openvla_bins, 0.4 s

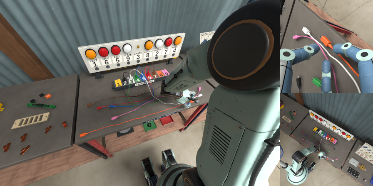R 314 44 641, 70 26 66, -64 64 43, 29, tips 0 -23 147, 19 11 146, -20 11 146. Base. Head -18 50. Camera 567, 0 -65 -76

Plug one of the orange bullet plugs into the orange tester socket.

133 129 132 128 128 128 52 128 128 128 128 128 128 128 128 128 128 128 128 128 128
